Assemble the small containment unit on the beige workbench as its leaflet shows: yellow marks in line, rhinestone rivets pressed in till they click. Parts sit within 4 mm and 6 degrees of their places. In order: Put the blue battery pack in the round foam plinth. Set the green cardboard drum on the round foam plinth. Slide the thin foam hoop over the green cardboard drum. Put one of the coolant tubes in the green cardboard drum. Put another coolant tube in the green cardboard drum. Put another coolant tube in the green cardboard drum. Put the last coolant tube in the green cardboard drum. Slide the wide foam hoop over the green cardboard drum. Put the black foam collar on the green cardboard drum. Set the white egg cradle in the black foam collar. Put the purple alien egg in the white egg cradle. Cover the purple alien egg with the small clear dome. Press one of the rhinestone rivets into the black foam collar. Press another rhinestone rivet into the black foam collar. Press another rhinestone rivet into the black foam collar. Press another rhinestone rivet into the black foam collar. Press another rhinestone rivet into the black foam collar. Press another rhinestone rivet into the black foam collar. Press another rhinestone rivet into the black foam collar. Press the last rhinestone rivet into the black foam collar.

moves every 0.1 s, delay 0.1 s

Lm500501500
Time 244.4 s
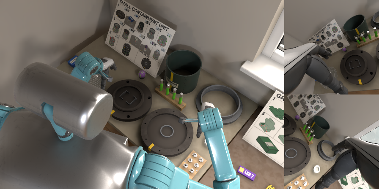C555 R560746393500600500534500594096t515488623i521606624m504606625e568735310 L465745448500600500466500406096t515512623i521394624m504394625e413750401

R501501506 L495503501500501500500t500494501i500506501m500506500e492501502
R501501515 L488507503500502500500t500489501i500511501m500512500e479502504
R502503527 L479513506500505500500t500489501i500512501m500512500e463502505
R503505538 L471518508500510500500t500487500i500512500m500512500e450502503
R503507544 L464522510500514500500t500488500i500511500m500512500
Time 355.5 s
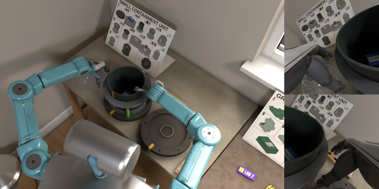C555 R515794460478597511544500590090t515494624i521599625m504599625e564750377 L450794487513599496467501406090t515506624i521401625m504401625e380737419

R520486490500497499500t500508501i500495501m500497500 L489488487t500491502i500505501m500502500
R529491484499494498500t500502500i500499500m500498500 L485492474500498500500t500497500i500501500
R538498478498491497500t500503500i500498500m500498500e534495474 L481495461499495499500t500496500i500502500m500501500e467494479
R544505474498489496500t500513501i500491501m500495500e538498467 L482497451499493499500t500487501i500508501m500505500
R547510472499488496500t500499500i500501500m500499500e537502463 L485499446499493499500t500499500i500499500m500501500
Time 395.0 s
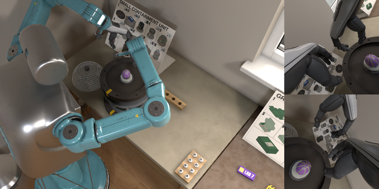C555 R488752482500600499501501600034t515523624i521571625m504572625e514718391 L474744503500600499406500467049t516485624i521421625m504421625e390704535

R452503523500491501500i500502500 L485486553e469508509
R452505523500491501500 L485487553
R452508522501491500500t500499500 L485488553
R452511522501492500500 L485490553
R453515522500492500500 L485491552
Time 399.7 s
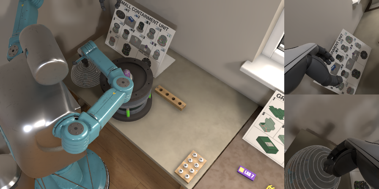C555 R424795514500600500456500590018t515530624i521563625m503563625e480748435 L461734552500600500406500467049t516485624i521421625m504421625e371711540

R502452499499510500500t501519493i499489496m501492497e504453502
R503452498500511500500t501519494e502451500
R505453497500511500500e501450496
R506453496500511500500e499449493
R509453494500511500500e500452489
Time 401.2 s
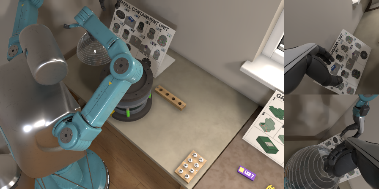C555 R450731495500600501515499599018t515530624i521563625m504563626e492691410 L461734552500600500406500467049t516485624i521421625m504421625e371711540

R539498473499510500500e522500469
R539505473500510500500e523506471
R539510474500511500500e521508472
R537516476499511500500e518507472
R534523478499511500500
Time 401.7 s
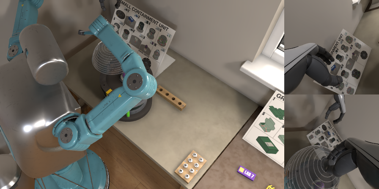C555 R471733481499600501534499594018t515530624i521563625m504563626e503693394 L461734552500600500406500467049t516485624i521421625m504421625e371711540

R527531482499510500500
R519535487500509499500
R510533493500506499500
R504526497
R501514499
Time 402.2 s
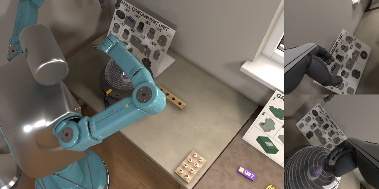C555 R481747474500600501547500588018t515530624i521563625m504563626e508699388 L461734552500600500406500467049t516485624i521421625m504421625e371711540

R500505500
hold
hold
hold
R500500500
R500502500500500499500
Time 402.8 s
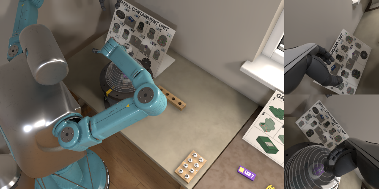C555 R481751474500600500547500588018t515530624i521563625m504563626e508701389 L461734552500600500406500467049t516485624i521421625m504421625e371711540

R500505500
R500506500
R500506500
R500506500
R500505500
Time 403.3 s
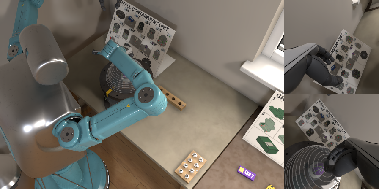C555 R482754474501600500547499588018t515530624i521563625m504563626e509702389 L461734552500600500406500467049t516485624i521421625m504421625e371711540

R500505500
R500505500
R500505500
R500505500
R500504500
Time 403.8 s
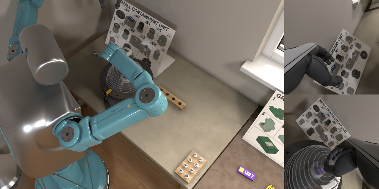C555 R482757474501600500547499588018t515530624i521563625m504563626e509703390 L461734552500600500406500467049t516485624i521421625m504421625e371711540

R500500500
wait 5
Rt502518494
Rt501509498i500495499m500496499
Rt500499500i500501500m500501500
hold
Rt500498500i500502500m500502500
Rt500498500i500502500m500502500
Rt500497500i500503500m500503500
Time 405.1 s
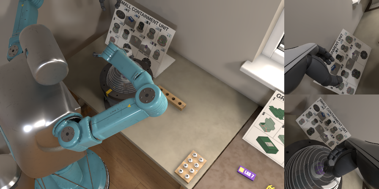C555 R482757474501600500547499588023t515528624i521565625m503566626e509703390 L461734552500600500406500467049t516485624i521421625m504421625e371711540

Rt500494500i500506500m500506500
Rt500495500i500505500
hold
hold
R500493500m501500499
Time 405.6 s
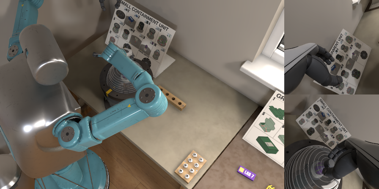C555 R482757474501600500547499588034t515522624i521571625m503572626e509703390 L461734552500600500406500467049t516485624i521421625m504421625e371711540

R500482500
R500473500
R500471500
R500472500
R500472500
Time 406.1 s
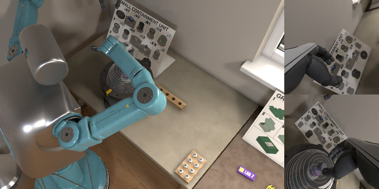C555 R482746474501600500547499588034t515522624i521571625m504571625e508700389 L461734552500600500406500467049t516485624i521421625m504421625e371711540

R500472500
R500472500e492486499
R499472500
R499472500
R500472500
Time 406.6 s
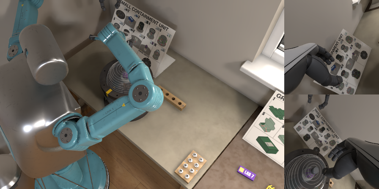C555 R481730474501600500547499588034t515522624i521571625m504571625e504692387 L461734552500600500406500467049t516485624i521421625m504421625e371711540

R501472501
R500479500
hold
hold
hold
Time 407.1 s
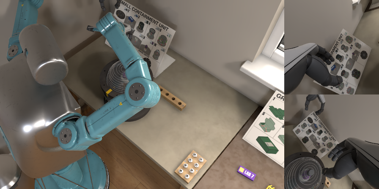C555 R481721474501600500547499588034t515522624i521571625m504571625e502690388 L461734552500600500406500467049t516485624i521421625m504421625e371711540

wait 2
Rt500499500i500503501m500499500
Rt500491501i499512502m500490494
Rt500479502i497520502m501478478
Rt500471500i495528499m501474459
Rt500475498i495521497m501483459
Rt500484496i498515496m500493475
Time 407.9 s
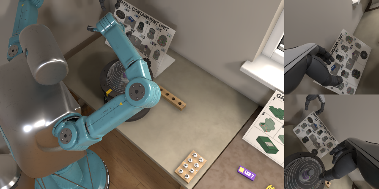C555 R481721474501600500547499588057t515499626i518596627m505546594e502690388 L461734552500600500406500467049t516485624i521421625m504421625e371711540

Rt500492498i498506498m501499488
Rm501500495
hold
Rt500502501i499499500
R504501495t500508501i500493501
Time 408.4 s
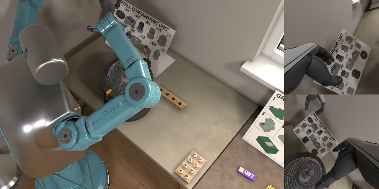C555 R481721474501600500547499588071t515488623i515605624m506544575e502690388 L461734552500600500406500467049t516485624i521421625m504421625e371711540

R509504488t500511501i500489501
R516509478500503500500t500513501i500486499e508504477
R520516470499507500500i500487492
R523522464499511500500i500487485
R525527463500513500500t500501497i501489484
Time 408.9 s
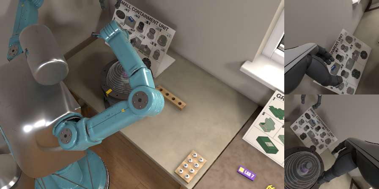C555 R488726463501600500553500585046t515503626i515586621m507544575e507693375 L461734552500600499406500467049t516485624i521421625m504421625e371711540

R526530463500514500500t500504494i501490490
R525532463499514500500t500509487i501489496
R524534464499514500500t501512483i501490499e505516467
R523534465499514500500t501511487i501495500
R523534465500514500500t501510493i500497500
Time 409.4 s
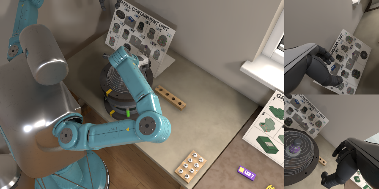C555 R501743444501600500573499569027t516514611i517569608m507544575e511703357 L461734552500600499406500467049t516485624i521421625m504421625e371711540

R523536466499514500500t501509498i500499500
R523536466499514500500t500500499i501497499
R522536467500514500500t500501499i501495498m500500498
R522537467500514500500t500501499i500501500m499500500
R522537466499514500500t500503500i499502501
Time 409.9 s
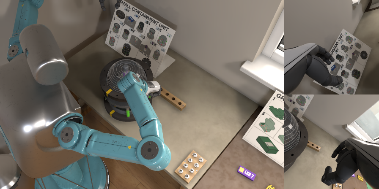C555 R511760427500600500586500550019t517521607i518566607m507544574e511713344 L461734552500600499406500467049t516485624i521421625m504421625e371711540

R522537466499514500500t500504500m500500501e492521473
R522537467500514500500t500502499i500497499m500500499e489520474
R522537467500514500500t501502500i500500499m501500500e489519477
R523537467500514500500i500501500
R523537467500515499500i500502501m500500501
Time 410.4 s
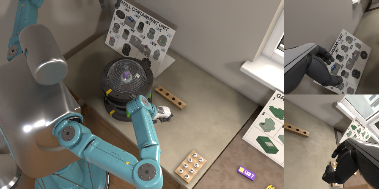C555 R523780410500600500596500527014t517525606i517566607m506543574e506725330 L461734552500600500406500467049t516485624i521421625m504421625e371711540

R522536466500514499500
R522536466500514500500
R523536466500514500500
R523536466499514500500
R523535465499514500500
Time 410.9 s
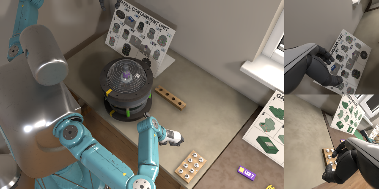C555 R536801390499600500600501499015t517526606i517568608m506543574e498734319 L461734552500600500406500467049t516485624i521421625m504421625e371712540

R523533466500514499500
R521532468500512499500
R517528474500508500500
R512523482500504500500
R507515490
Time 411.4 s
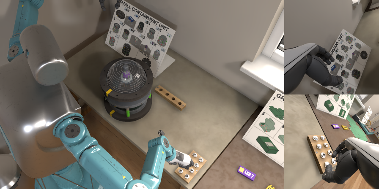C555 R546817374499600499598501479015t517526606i517568608m506543575e497737318 L461734552500600500406500467049t516485624i521421625m504421625e371712540

hold
hold
hold
hold
R500506500
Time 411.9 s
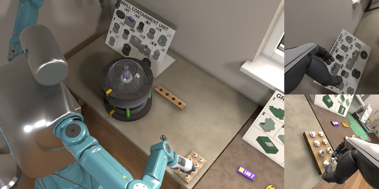C555 R547820372499600499598500478015t517526606i517568608m506543575e497737318 L461734552500600500406500467049t516485624i521421625m504421625e371712540

R499513499501499499500
R499516499
R499514500
R499508500
R500503500
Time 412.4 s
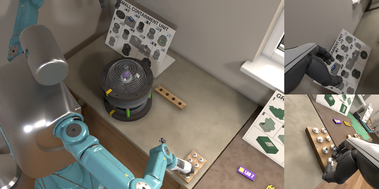C555 R547826372500600500598500479015t517526606i517568608m506543575e499738320 L461734552500600500406500467049t516485624i521421625m504421625e371712540

hold
Rt500503500i500497500
Rt500505500i500495500
hold
Ri500495500
Rt500499500i500499500
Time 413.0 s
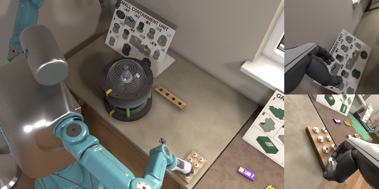C555 R547826372500600500598500479008t518530607i518564608m506543574e499738320 L461734552500600500406500467049t516485624i521421625m504421625e371712540

Rt500499499i500498499m500500499
Rt500501498i500497498m500500497
hold
R500499500t500503499i500497499m500500497
R500492500t500501500i500498500m500500497
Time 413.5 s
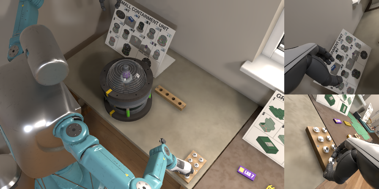C555 R547826372500600500598500479008t517530605i518562607m506543572e499738320 L461734552500600500406500467049t516485624i521421625m504421625e371712540

R501484502m500500497
R503482511500499500500m500500497
R504483522500497500500
R505481535500491500500
R504478544500486500500
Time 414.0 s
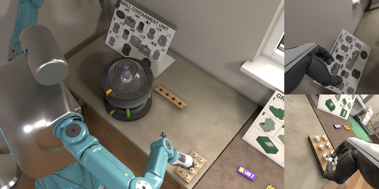C555 R548819378500600500598500483008t518530606i518563608m506543568e499737320 L461734552500600500406500467049t516485624i521421625m504421625e371712540

R502475548500483500500e516491522
R499473550500482500500
R496471550500481500500
R493471549500481500500
R490470547500481500500
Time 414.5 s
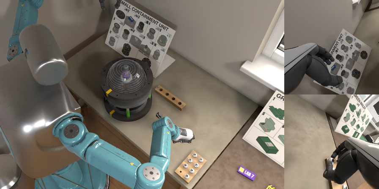C555 R548805404500600500599500514008t518530606i518563608m506543568e507733331 L461734552500600500406500467049t516485624i521421625m504421625e371711540

R488469547500482500500
R485469546501482501500e510485525
R482470545501481501500
R479471544500481500500
R476471544500482500500
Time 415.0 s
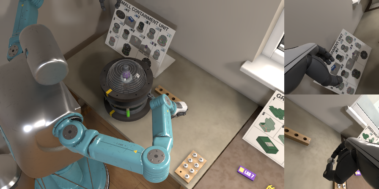C555 R539787430500600500587500550008t518530606i518563608m506543568e514725346 L461734552500600500406500467049t516485624i521421625m504421625e371711540

R474472543500482500500e506485527
R471474541501481500500e504485527
R467477540501481500500e503486527
R464480539501482501500e502487529
R462485536500483501500e501489529
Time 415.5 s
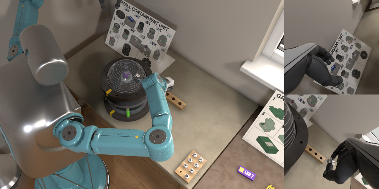C555 R526775450500600500568499573008t518530606i518563608m506543568e516719358 L461734552500600500406500467049t516485624i521421625m504421625e371711540

R463490531500485500500e500492528
R469498523500490500500e500497523
R478505515500495500500e500500518
R489505508e500500509
R496502502
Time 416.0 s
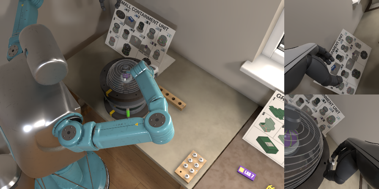C555 R510773463500600500553500585008t518530606i518563608m506543568e516716371 L461734552500600500406500467049t516485624i521421625m504421625e371711540

hold
hold
hold
R500502500500500501500
R500504500i500497498
R500505500499500501500t501502500i501496498m500501499
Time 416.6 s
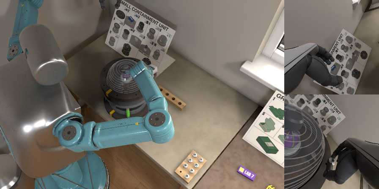C555 R510774464500600500553500585008t518530606i518563608m506543568e516716372 L461734552500600500406500467049t516485624i521421625m504421625e371711540

R500506500
R500506500t500502500
R500506500
R500506500
R500506500
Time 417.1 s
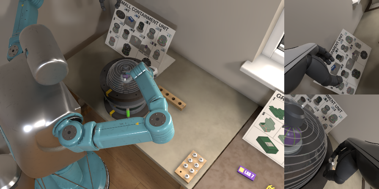C555 R510777464499600499553501585008t518530607i518562607m506544567e517718373 L461734552500600500406500467049t516485624i521421625m504421625e371711540

R500506500
R500506500
R500506499m500500499
R500500500t500503499i500496499
Ri500495499m500500498
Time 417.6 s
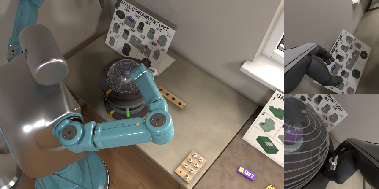C555 R510778464499600500553500585008t518530606i518562607m506544567e517719373 L461734552500600500406500467049t516485624i521421625m504421625e371711540

Rm500500497
Rt501504498
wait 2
Rt500503499i501496499
Rt500501499i500498499
Rt500499500i500501500
Rt500498500
Rt500497500i500502500
Rt500497500i500503500
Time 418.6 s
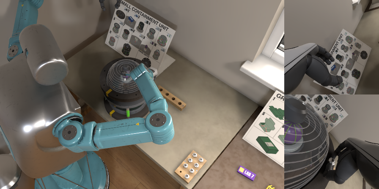C555 R510778464499600499553501585010t518529607i518563607m506544563e517719373 L461734552500600500406500467049t516485624i521421625m504421625e371711540

Rt499497500i499504500
Rt499499500
R500499500i499503501
R500493500
R501486499i499502501
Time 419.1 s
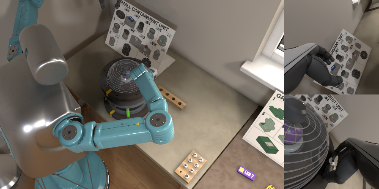C555 R510778464499600499553501585014t517526607i517567608m506544563e517718373 L461734552500600500406500467049t516485624i521421625m504421625e371711540

R503484494i500501500m500499505
R506487488500501500500m500500506
R511494476500505500500m500501507
R516500466500510500500m500500506
R520507457500514500500i500499500m500499505e497505462
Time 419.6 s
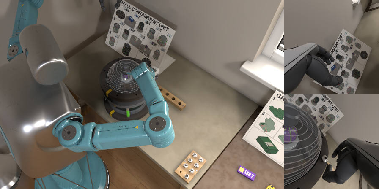C555 R513772456499600500557501582015t517526607i517568608m506544570e516717363 L461734552500600499406500467049t516485624i521421625m504421625e371711540

R521512454500516500500e495507459
R522515453500517500500e493511461
R522518454500518500500e492514461
R522521454499518500500e490514464
R521521455499517500500
